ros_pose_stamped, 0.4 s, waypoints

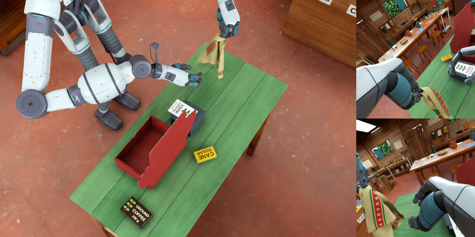R 639 -41 209, 14 81 -57, 99 -17 0, 41, tips 21 27 153, 30 88 155, 6 89 155. L 684 124 331, 1 -1 -100, -91 41 -1, 0, tips 20 -41 152, 29 -58 153, 5 -57 152. Base. Camera 1159 -896 1565, -28 40 -87, 81 58 0
right_pose: {position: {x: 0.6385, y: -0.0413, z: 0.2089}, orientation: {x: -0.678, y: -0.571, z: -0.356, w: 0.297}}
right_gripper: {position: 0.0410}
right_thumb: {thumb_x: 0.0209, thumb_y: 0.0272, thumb_z: 0.1535}
right_index: {index_x: 0.0296, index_y: 0.0882, index_z: 0.1545}
right_middle: {middle_x: 0.0060, middle_y: 0.0888, middle_z: 0.1549}
left_pose: {position: {x: 0.6841, y: 0.1236, z: 0.3310}, orientation: {x: -0.543, y: 0.840, z: -0.007, w: 0.000}}
left_gripper: {position: 0.0000}
left_thumb: {thumb_x: 0.0199, thumb_y: -0.0411, thumb_z: 0.1523}
left_index: {index_x: 0.0289, index_y: -0.0577, index_z: 0.1532}
left_middle: {middle_x: 0.0055, middle_y: -0.0569, middle_z: 0.1522}
base: {forward: 0.0000, left: 0.0000, turn_left: 0.000}

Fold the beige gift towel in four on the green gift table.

right_pose: {position: {x: 0.6389, y: -0.0412, z: 0.2095}, orientation: {x: -0.678, y: -0.571, z: -0.356, w: 0.296}}
right_index: {index_x: 0.0296, index_y: 0.0887, index_z: 0.1548}
right_middle: {middle_x: 0.0060, middle_y: 0.0881, middle_z: 0.1545}
left_pose: {position: {x: 0.6909, y: 0.1474, z: 0.3729}, orientation: {x: -0.659, y: 0.752, z: -0.002, w: 0.000}}
left_thumb: {thumb_x: 0.0250, thumb_y: -0.0701, thumb_z: 0.1414}
left_index: {index_x: 0.0286, index_y: -0.0401, index_z: 0.1446}
left_middle: {middle_x: 0.0067, middle_y: -0.0512, middle_z: 0.1490}
base: {forward: 0.0000, left: -0.0001, turn_left: 0.000}
